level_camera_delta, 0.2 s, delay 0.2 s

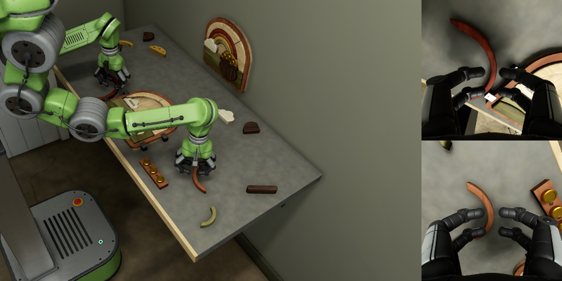R 45 942 767, 0 100 0, -100 0 4, 21, tips 18 -18 131, 18 19 131, -18 18 130, -18 -18 131. L -283 943 1168, 0 100 0, 97 0 -25, 20, tips 18 18 131, 18 -18 131, -18 -18 130, -18 18 131. Base. Camera 984, 8 72 69, 99 -10 0

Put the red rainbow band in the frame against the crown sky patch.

R504503500500500500501t500500500i500500500m500500500r500500500 L503504501500500500501t500500500i500500500m500500500r500500500
